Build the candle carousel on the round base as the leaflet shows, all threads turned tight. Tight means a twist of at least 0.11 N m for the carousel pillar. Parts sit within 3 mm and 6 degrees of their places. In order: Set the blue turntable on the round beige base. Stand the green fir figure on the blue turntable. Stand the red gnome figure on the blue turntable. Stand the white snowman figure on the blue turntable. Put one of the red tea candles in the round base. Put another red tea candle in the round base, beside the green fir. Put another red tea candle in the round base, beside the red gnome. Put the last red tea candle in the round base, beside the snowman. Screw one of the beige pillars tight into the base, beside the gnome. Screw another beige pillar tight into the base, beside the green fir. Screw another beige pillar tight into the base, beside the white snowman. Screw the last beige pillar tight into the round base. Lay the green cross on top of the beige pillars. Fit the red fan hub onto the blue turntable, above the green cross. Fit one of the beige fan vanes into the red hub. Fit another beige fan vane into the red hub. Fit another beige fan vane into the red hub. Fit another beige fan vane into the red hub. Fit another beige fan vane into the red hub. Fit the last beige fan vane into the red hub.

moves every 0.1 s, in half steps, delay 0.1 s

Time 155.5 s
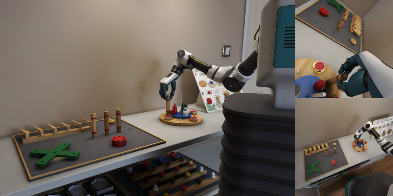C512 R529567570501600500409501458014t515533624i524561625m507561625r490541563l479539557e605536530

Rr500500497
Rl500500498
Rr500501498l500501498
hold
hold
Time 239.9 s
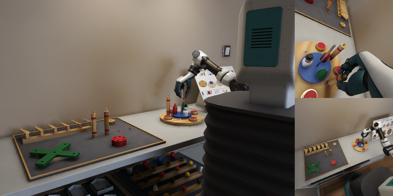C512 R552567585499600499402499479014t515532625i524561626m506562625r490540566l478539559e613542528

R500494498t500506498i499498499m500498499r500500497l501500497
Rr500500497
R500494498498530498500r500500497l500500498
R500496498498574498500r500500497l500500498
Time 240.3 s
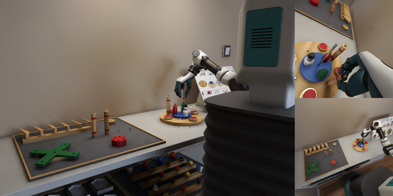C512 R552567585498600498403498476014t515533624i523561625m506562625r490540562l479539556e613541528

R500496496498608498500
R500496494500620498500r500501498l500501498
R498496496500620498500t501506498i500496499m500497499
R498496496498618498500t501507498m500496499r500501498l500501498
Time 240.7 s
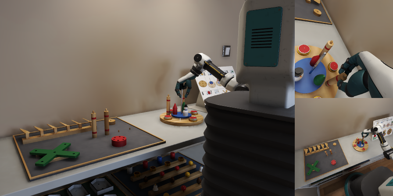C512 R552567585499600498404499528013t514533624i523562625m506562625r490540560l479540554e617551519

R498496496498616498500r500501498
R498496496498616496500t501508498l500501498
R498496496498618494500r500501499
R498496496498620494500
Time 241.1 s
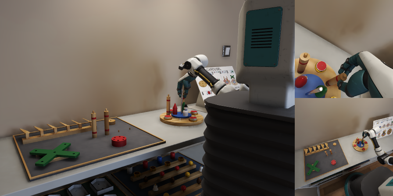C512 R552567585497600498463501593013t514533624i524561625m507561625r490541557l478541552e602557506

R498496496498620494500
R498496498498620494500t502508498r499501499
R500496498500580496500t502504499i499498499m500498499r500501499
R500496498500494498500t502500500i500499500m500501500r500499500
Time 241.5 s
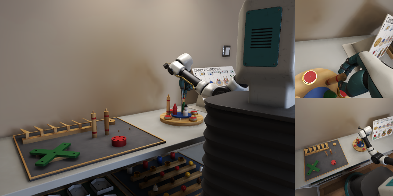C512 R552567585498600498543503590013t512533624i524561625m507561625r490542556l478542551e584551503

R500496496500418500500t502498500i500502500m500502500r500499501
R502496496502384502500i500502500m500502500
R502496496502380502500
R502498498502380502500m500501500
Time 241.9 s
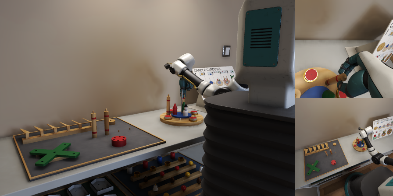C512 R552567585498600498512502599017t514531624i524562625m507563625r490541557l478542551e589554502

R500498498502380502500
R500498496502382504500
R500496496500382504500
R500496496500382504500
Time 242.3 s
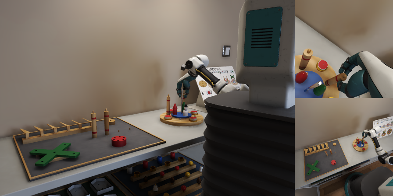C512 R552567585499600498444501583017t514531624i524563625m507564625r490541557l478542551e608556510

R500496498500378504500t501503500i500496500m500496500r500499509l501497508
R500496498500378504500
R500494498500390504500i500501500m499500500
R500494496500430504500i499500499m500499499
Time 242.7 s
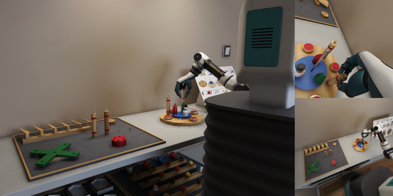C512 R552567585499600499400499507015t515532624i524561625m507562625r490540564l479539557e616546524

R500494496t500506498i499497499m500498499r500500498l500501499
Rt500508498i499496499m500496499r500500497l501500497
Rr500500497l501501497
R500494498500502500500i499496499r500500497
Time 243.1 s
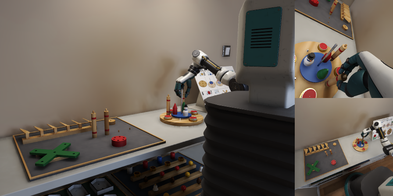C512 R552567585498600498403498476014t516533624i524561625m506562625r490540564l479539558e613541528

R500496498500534498500m500496498r500500497l500500498
R500496498498578498500t500508498l500500498
R500496496498610498500r500500497l500500498
R500496494498620498500
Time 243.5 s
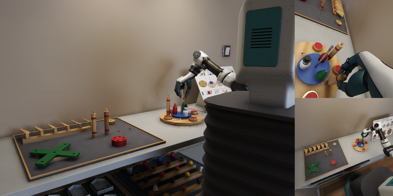C512 R552567585499600498400499500013t514533624i523561625m506561625r490540561l479539555e616545525

R498496496498622498500t504507498r500501497l500501498
R498496496498618498500
R498498496500618496500
R498498496498616496500t505508498i499495499m500497500r500501499l500501499
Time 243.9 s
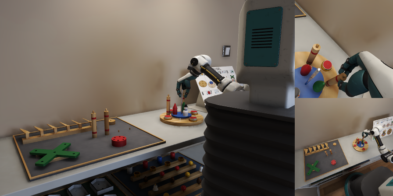C512 R552567585497600497431500573013t513533624i524561625m506560624r490541557l479540552e611555512

R498498494498618496500
R498498496498618494500
R496498496498622494500r499501499l500501499
R496498496496622494500
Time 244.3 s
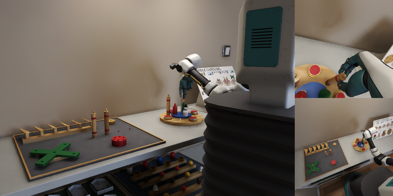C512 R552567585497600498504502600013t514533624i524561625m506560625r490542557l478541551e592555502

R498496496498572496500t502504499i500498499m500499499
R500496498500484498500t501500500i500501500m500499500r501499501l500499501
R502498496502412500500t500498500i500503500m500501500
R502496496502384502500t500496500i500505500m500504500
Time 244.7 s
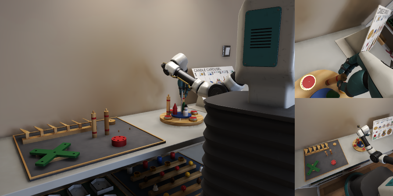C512 R551567585498600498553503585013t515532624i524561625m506561625r490542556l478542551e583550503

R502496496502380502500t499492500i500508500m500510500r500499502l500500501
R500496498502380502500m500509500r499500504l500500501
R500498498502384504500m500505500r499499503l501498505
R498496498502384504500r500499506l501499503
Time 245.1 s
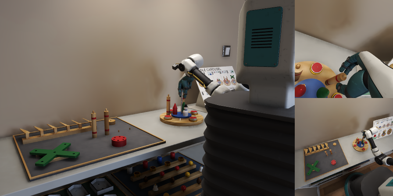C512 R552567585499600498469502595029t515525624i524569625m506569625r490541559l478541552e599556505

R500496498498398506500
R502494500491438512500t501500500r500500504l500500502
R504496500479476515500
R502498502471492517500
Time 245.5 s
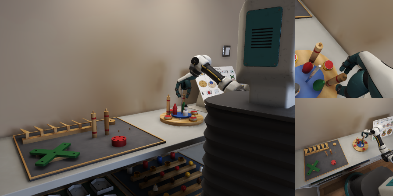C512 R552567585497600496418500557032t515523624i524570625m506571625r490540565l478540556e615553516

R502500504467496520500r500500501l500500502
R504502506465496522500
R504500504465494522500
R504500504467494522500
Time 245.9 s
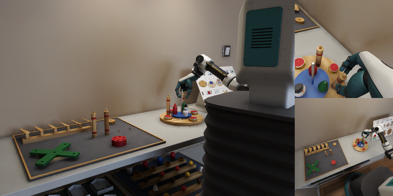C512 R552567585486596474415501553032t515523624i524570625m506571625r490540566l478540558e622548523

R502500504467494520500
R502500504467494520500l501499501
R502500504469496520500
R502500502475496517500
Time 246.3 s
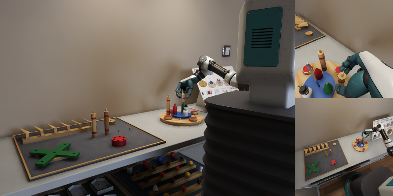C512 R552568586475584452412501548032t515523624i524570625m506571625r490540566l478539559e623542529

R502498500481498511500
R502498498490498504500
hold
hold
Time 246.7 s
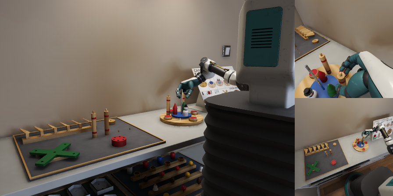C512 R552568586469574440412501547032t515523624i524570625m506571625r490540566l479539560e622538532

R500496496
Rt500503500i500497500m500497500
Rt500505499m500497499r500500499
Rt500502500m500497500r500501500
R500496496502500502500t500504500i500495500m500495500r500501500
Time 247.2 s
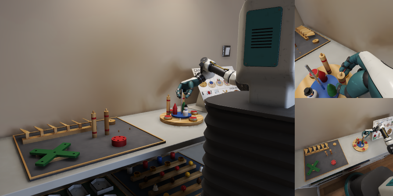C512 R552568586469574440411501546026t515527624i524568625m506568625r490540566l479539560e622538532

Ri500495500
Rt500503500i500495500m500495500
R502496498t500503500i500495500m500495500r500499500
Rt500503500i500495500m500498500
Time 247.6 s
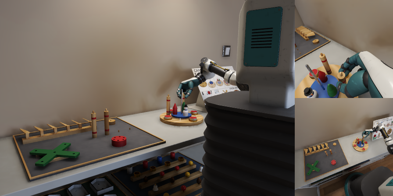C512 R552568586469574441411499546018t515530624i524562626m506563626r490541566l479539560e622539531

Rt500503500i500499499m500500499
Rt500501500i500497499m500497499
Rt501513496i498491497m499491497r500501498l500501498
Rt502523491i497485495m499486494r500500497l500500497
Rt503528488i497483494m499484493r500500497l501500497
R502496496500512500500r500500497l501500497
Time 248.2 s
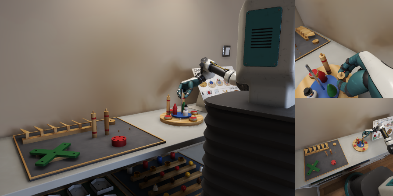C512 R552568586469574441411499546013t516533624i524560625m506561625r490540564l479539558e623539532

R504496496500524500500t503528488r500500497
R506496494500536500500i497484494r500500497l500500498
R506496494500540500500r500500497l500500498
R506498494498544500500
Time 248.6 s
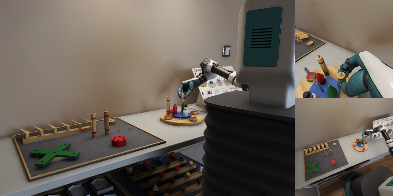C512 R552568586461575446419500558011t515534624i525560626m506561625r491540561l479539555e629542528

R504498494498542500500t505526489i496483493m499484492r500501497l500501498
R504498494500544500500
R504498494500544500500
R504498492500544500500i495483493r499501499l500501499
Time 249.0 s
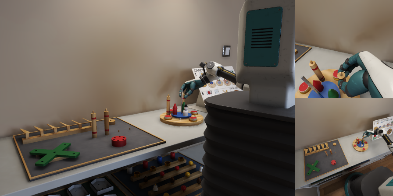C512 R553568585447575459439500579011t514534623i526560626m506561626r491541558l479540552e639547521

R502498492500542500500
R502498492500540500500
R502498494500538502500t508526489m500483491r500501499l500501499
R502498494500536502500
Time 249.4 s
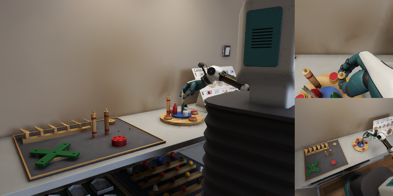C512 R553568585438575475463500593011t512535623i524560626m506562626r490541557l478541552e642553513

R502498494500532500500
R500498494500520500500
R496498496500510500500t508522491i497483493m498486493r500501500
Rt504509498i499493498m499494498
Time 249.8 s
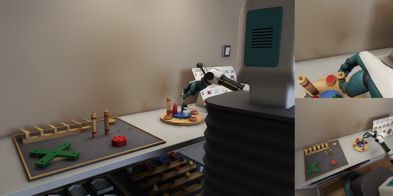C512 R553568585434574489483500598011t512535623i524561626m508561625r490542556l478542551e639557506

R498498496t500499500i500501500m500501500r500499500
Rt500497500i499503500m501503500r500499500
Rt500495500i499504500m501505500
Rt502491501i500509499m500508500r500500503l500499503
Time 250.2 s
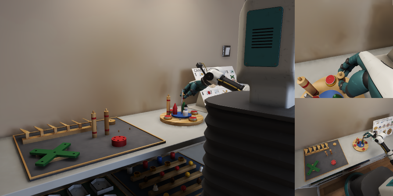C512 R553568585434574489484500599015t512533623i525563627m507563625r490542556l478542551e638558506

Rt503492501i499507499m499508500r500499503
Ri499503499m499503500r500499507l501498506
Rm499499500l500499503
Ri500499500l500500503
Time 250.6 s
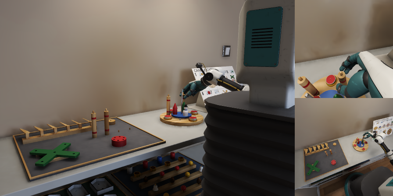C512 R553568585434574489484500599031t514525624i524571625m507572625r490541560l478540554e638558506

Rr500500502l500500502
Rr500500502
hold
Rr500500502l501500501
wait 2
R498498498l500499501
hold
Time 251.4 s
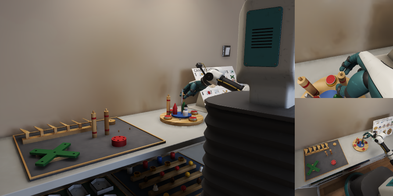C512 R553568585434574489484500599030t514524624i524570625m506569625r490541566l479540559e638558506

hold
hold
R498472498
R496448498
R486438497502496498500
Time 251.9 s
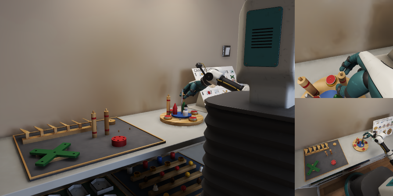C512 R553567585434574489484500599030t514524624i524570625m506569625r490541566l479539560e638558506

R470450493504490492500t501499500m500501500
R442468493509484486500
R418482492513478479500
R403492487515472477500
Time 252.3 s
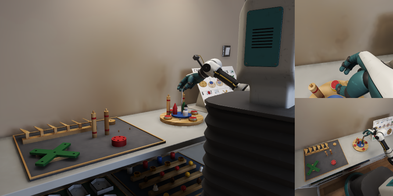C512 R547557584438578488478498598031t515523624i524570625m506570625r490541566l479539560e629557510

R401494487515472475500
R405496487515472475500
R407494487515474477500
R421494488513478481500
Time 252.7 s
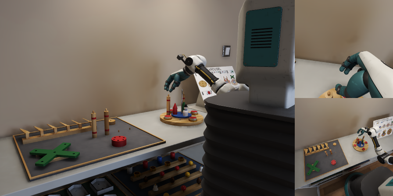C512 R529557582454588486460494591032t515523624i524570625m506570625r490541566l479539560e601555508

R437494489509482486500
R466494492506490492500
R488494495504496496500
hold
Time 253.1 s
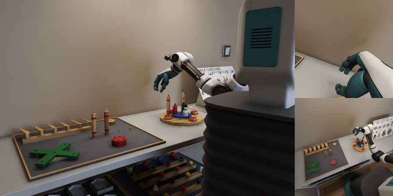C512 R516557581466593486447493585032t515523624i524570625m506570625r490541566l479539560e586549507

hold
hold
B498501504
B491503516
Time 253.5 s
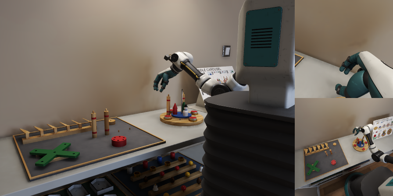C512 R516557581466593487447493585032t515523624i524570625m506570625r490541566l479539560e586549507

B482506533
B473509549
R502492490 B466510561
B463511567
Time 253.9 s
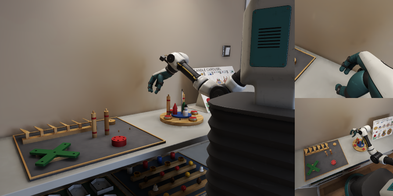C512 R509557571467593485442493581032t515523624i524570625m506570625r490541566l479539560e583550499

B463511567
B466510562
B471509553
B480507537
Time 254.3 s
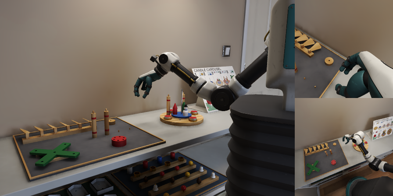C512 R490557533471593478426492566032t515523624i524570625m506570625r490541566l479539560e578549482

B490504520
hold
hold
hold
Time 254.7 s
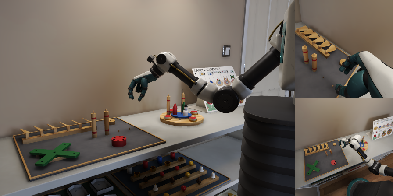C512 R486557520473593476421492561032t515523624i524570625m506570625r490541566l479539560e577549476

hold
hold
hold
hold
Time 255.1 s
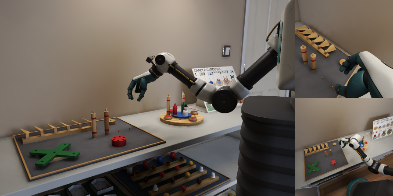C512 R486557521473593476421493561032t515523624i524570625m506570625r490541566l479539560e577549476

hold
hold
hold
R498496496
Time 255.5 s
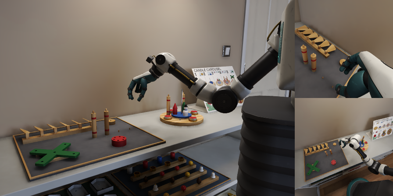C512 R486557521473593476421493561032t515523624i524570625m506570625r490541566l479539560e577549476

R481498487506494496500
R459498476512486491500
R438498465517480487500
R428500458519476485500
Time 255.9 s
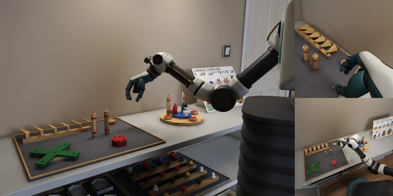C512 R482557519476595478418493557032t515523624i524570625m506570625r490541566l479539560e573547474

R424500456519474485500
R424500456521474485500
R424502458521476485500
R426502458519476485500
